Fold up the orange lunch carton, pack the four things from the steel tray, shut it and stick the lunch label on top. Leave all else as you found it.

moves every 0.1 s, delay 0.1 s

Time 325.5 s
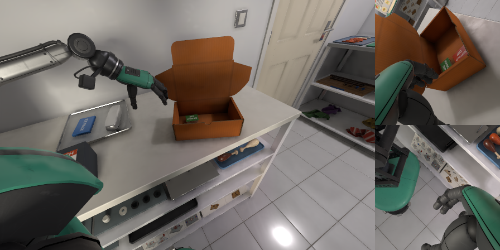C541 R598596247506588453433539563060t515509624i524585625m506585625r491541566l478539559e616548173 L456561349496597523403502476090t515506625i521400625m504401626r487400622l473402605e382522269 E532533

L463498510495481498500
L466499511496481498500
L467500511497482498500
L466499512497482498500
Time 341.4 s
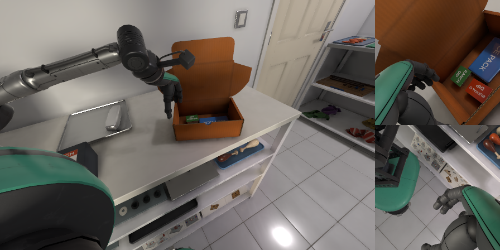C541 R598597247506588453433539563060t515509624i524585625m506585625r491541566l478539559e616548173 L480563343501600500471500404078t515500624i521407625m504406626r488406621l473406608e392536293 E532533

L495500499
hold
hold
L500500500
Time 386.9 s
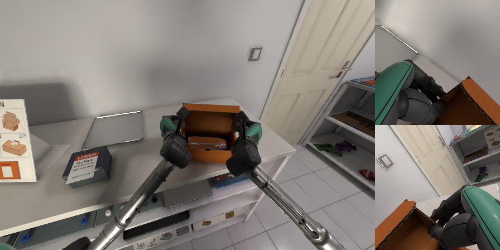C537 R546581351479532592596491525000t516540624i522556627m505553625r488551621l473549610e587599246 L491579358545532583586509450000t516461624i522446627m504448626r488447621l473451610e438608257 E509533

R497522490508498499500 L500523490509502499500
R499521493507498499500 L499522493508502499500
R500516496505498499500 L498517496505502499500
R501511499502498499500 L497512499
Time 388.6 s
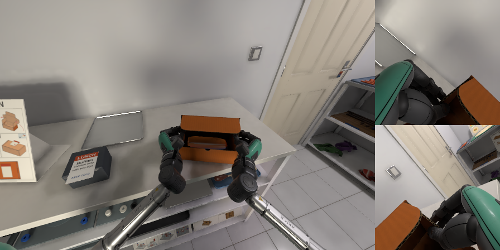C537 R547588346478517596596486525000t516538624i521553626m505551624r488551621l473549610e591601235 L490588353547518586585515450004t518468625i521448626m504448625r488444621l473448610e429609246 E509533

Lt498507499i500485499m500489500r500493501l499488500
Lt497507499i499493498l500490500
Lt498503500i500495499r500497501
Rt498515495i499486494m500499500 L499499498t499501500i500497500m500496500r500496500l500494500
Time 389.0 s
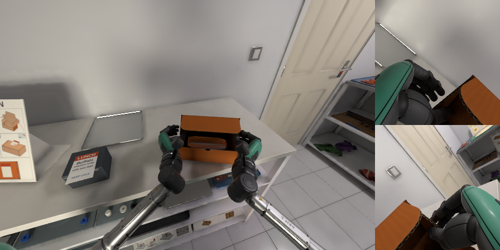C537 R547588346478517596596486525000t516538624i521553626m505551624r488551621l473549610e591601235 L490588354547518586585515450021t516474624i521437625m504438625r488438621l472438610e429609246 E509533

L490496482500502500500t500506501i500492500m500491500r500491500l500489500e482497487
L478493468500505500500t500508500i500490500m500489500r500490500l500488500e463492475
L468491474500510500500t500506500r500492500e446482476
L465490488500516500500t500502500e435469486
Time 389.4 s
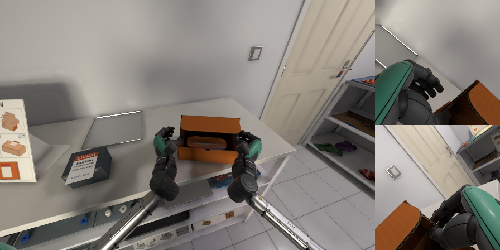C537 R547588346478517596596486525000t516538625i521553626m505551624r488551621l473549610e591601235 L484586345552519583583514445037t515480624i521428625m504428625r488428622l473425610e415606238 E509533

L467489498500519500500r500498500e432458494
L471488501499519502500t500501500i500497500m500498500r500497500l500497500e438450499
L480485500497516507500t500507500i500492500m500492500r500492500l500492500e447446508
L490483499495513512500t500512500i500487500m500487500r500487500l500487499e457444517
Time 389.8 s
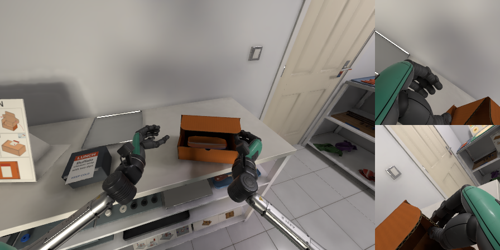C537 R547588345478517596596486525000t515538624i521553626m505551624r488551621l473549610e591600235 L472582342570520569567515428041t515481624i521426625m504425625r488425622l473423610e394591236 E509533

L498484500495510515500t500512500i500488500m500488500r500488500l500491500e468446524
L503485501495508517500
L506487503494506518500l500499500
L507487504494505518500l500498499
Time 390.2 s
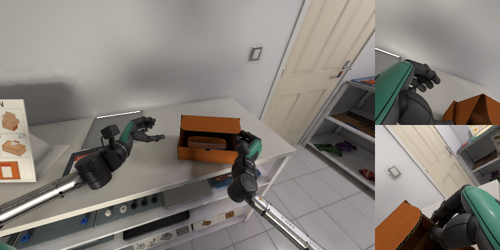C537 R547588346478517596596486525000t515538625i521553626m505551624r488551621l473549610e591601235 L471575342573542554549522416068t515494624i521411625m504412625r488411622l473411609e379566248 E509533

L508486504495505518500
L509484502495506518500
L510484498494506518500
L509484495494506518500
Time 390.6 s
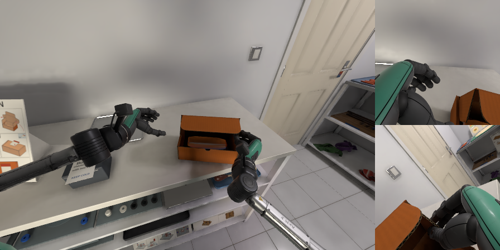C537 R547588346478517596596486525000t515538625i521553626m505551624r488551621l473549610e591601235 L474570342562564545537527411069t515495624i521411625m504411625r488411622l473409608e381562258 E509533

L509484492494506518500
L509484490495506518500
L510486491495506518500
L511487494494506518500
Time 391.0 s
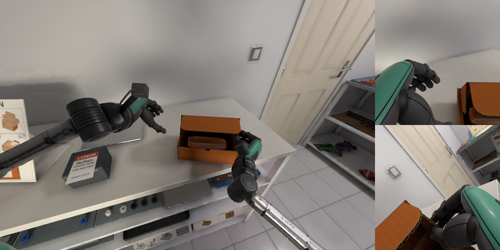C537 R547588346478517596596486525000t515538625i521553626m505551624r488551621l473549610e591601235 L477564338546582534522527406069t515495624i521411625m504411625r488411622l473409608e388564270 E509533

Rt497515494 L515488498493506518500
L520490502492507517500
L529495507490507515500
L538499510488507513500
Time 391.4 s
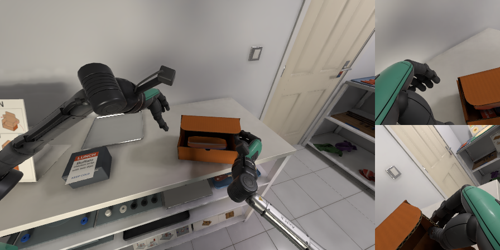C537 R547588346478517596596486525000t515538624i521553626m505551624r488551621l473549610e591601235 L483560337526594521507519402069t515495624i521411625m504411625r488411622l473409608e403563288 E509533

L545501512487507512500
L548502514486507511500e552477531
L548503514486507510500e548469525
L545504514487507510500e545465519
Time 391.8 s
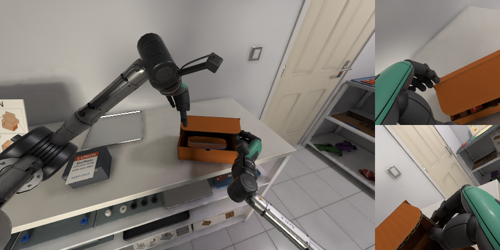C537 R547588346478517596596486525000t515538624i521553626m505551624r488551621l473549610e591601235 L499561341512599501496502400069t515495624i521411625m504411625r488411622l473409608e421557299 E509533

L537504512489506508500e541472513
L528502510492504506500
L516502506
L505501503499500500500
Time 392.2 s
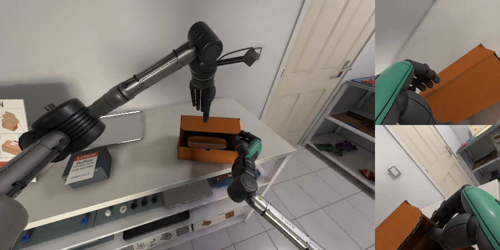C537 R547588345478517596596486525000t515538624i521553626m505551624r488551621l473549610e591601235 L516562345497598483488482402069t515495624i521411625m504411625r488411622l473409608e440545306 E509533

hold
L499500501
L500501501
L501506504
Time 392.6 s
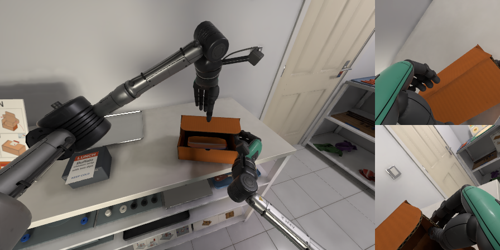C537 R547588346478517596596486525000t515538624i520553626m505551624r488551621l473549610e591601235 L516562345498598482489482402069t515495624i521411625m504411625r488411622l473409608e441545306 E509533

L500512507
L500514509
L501514509
L501515508
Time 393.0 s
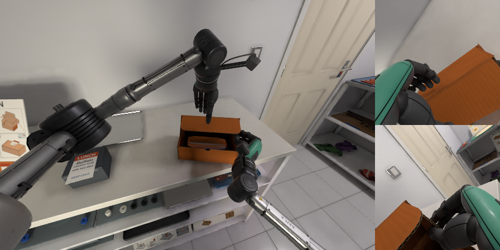C537 R547588346478517596596486525000t515538624i520553626m505551624r488551621l473549610e591601235 L516566348498598482489482402069t515495624i521411625m504411625r488411622l473409608e440547306 E509533

L501515507
L500513502501499500500
L499511497
L499510494501500500500
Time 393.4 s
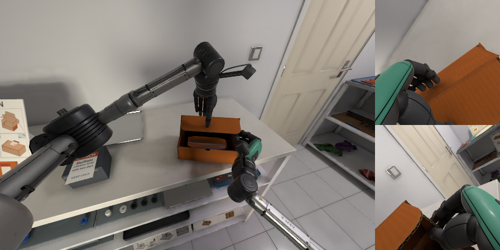C537 R547588345478517596596486525000t515538624i520553626m505551624r488551621l473549610e591600235 L516572350498599483489483402069t515495624i521411625m504411625r488411622l473409608e440550305 E509533

Rt498511496i500490496 L499509493501500499500
Rt500504499i500497499m500499500 L500508495
Rt501500500i500501500m500501500
Rt501500500i499502500m500502500r500502500l500502500 Li500502500m501503500
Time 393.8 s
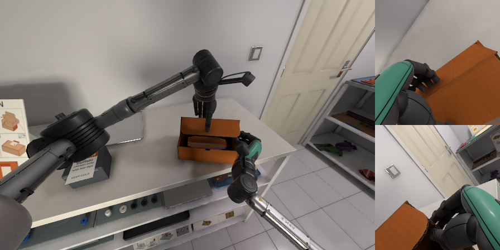C537 R547589345478518596596486525001t514536625i521553626m505551624r488551621l473549610e591601234 L516575348499599485489485402071t515495624i521410625m503409625r488411622l473409608e438552305 E509533

Rt501499500i500502500m500503500r500503500l500503500 Lm501503501
Rt501498500i500502500m500503500r500504500l500504500 Lm501503501
Rt501495499i500508500m500507500r500508500l500506500 Li500501501m501503501
Rt500494500i500513500m500509501r500509501l499512500
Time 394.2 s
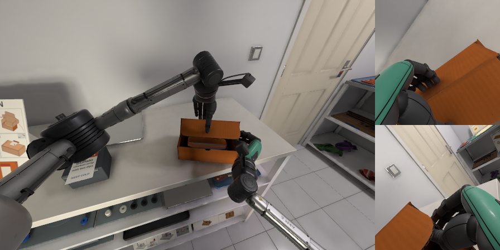C537 R547589346477518596596486525005t515535625i521555626m505554624r488554621l473552610e591600234 L516575348499599485489485402069t515495624i521412625m504411625r488411622l473409608e438552304 E509533

Rt500497500i500508500l500510500
Ri500502500r499504501 L500501499
R501500497t500499500i500499499m499503500r499503500l500506500
R506496479500498500500t500493500i500505500m499508500r499508500l500508500
